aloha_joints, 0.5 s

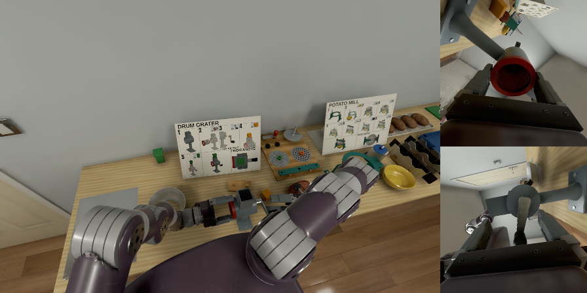R joints 76 86 12 78 -144 -94 -87, 232 -339 176, 38 93 1, 0 1 -100, 94. L joints -32 66 77 24 -68 -85 -48, 288 -196 148, -15 -99 0, 50 -8 86, 82. Torso joints 914. Base. Camera 13 -32 934, 58 -24 -78, -38 -92 0
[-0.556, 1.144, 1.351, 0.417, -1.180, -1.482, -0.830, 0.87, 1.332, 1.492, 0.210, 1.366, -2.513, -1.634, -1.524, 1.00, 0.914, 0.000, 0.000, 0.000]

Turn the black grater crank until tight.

[-0.558, 1.146, 1.352, 0.417, -1.184, -1.481, -0.832, 0.81, 1.312, 1.467, 0.244, 1.417, -2.498, -1.592, -1.563, 1.00, 0.913, 0.000, 0.000, 0.000]
